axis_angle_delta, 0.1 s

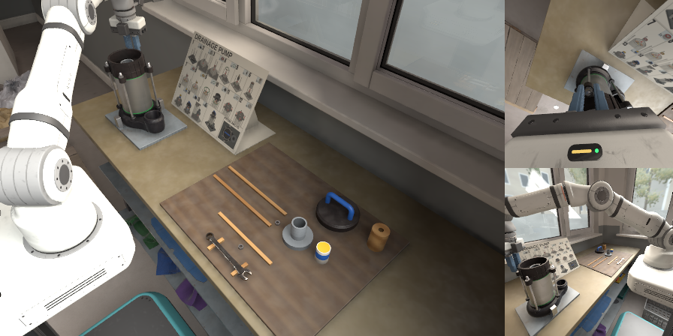R 547 547 240, 0 1 -100, 56 -83 -1, 17. Base. Camera 45 -650 809, 49 55 -68, 74 -67 -1

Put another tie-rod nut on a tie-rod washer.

position: -0.3 0.2 0.0; rotation: -0.01 -0.01 1.00 28.3; gripper: 2.7
base: 0.0 0.0 0.0
